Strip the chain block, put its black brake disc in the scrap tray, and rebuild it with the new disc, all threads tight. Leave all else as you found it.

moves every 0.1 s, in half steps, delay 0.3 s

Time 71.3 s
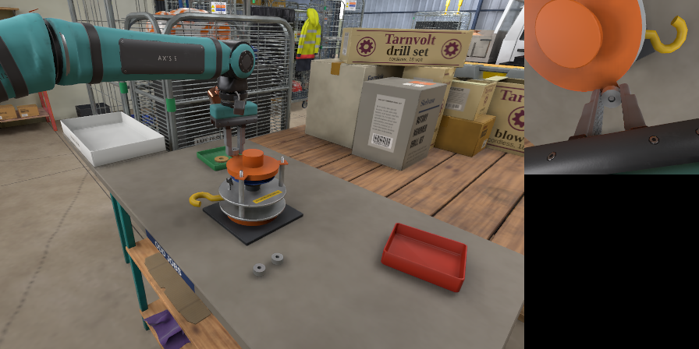C526 R480574438500600500416500447022

R499498498500372500500
R499498498500372500500
R499498498500372500500
R499498498500394500500
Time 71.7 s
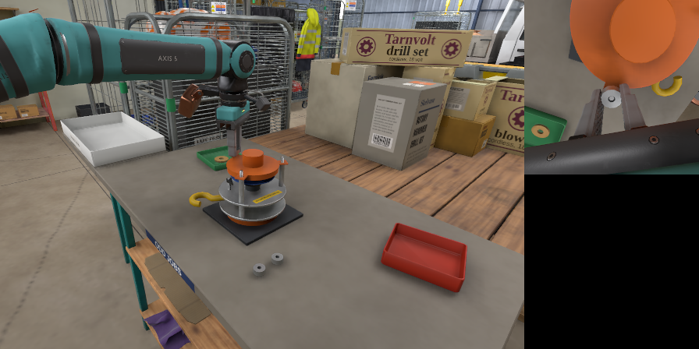C526 R480574438500600500481500402022

R499498498500436500500
hold
hold
hold
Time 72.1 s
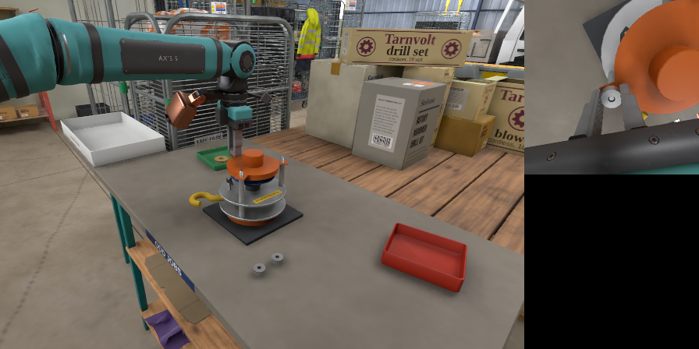C526 R480574438500600500556500417022

R499498498500506500511
R499498498500518500500
R499498498500556500500
R499498498500594500500
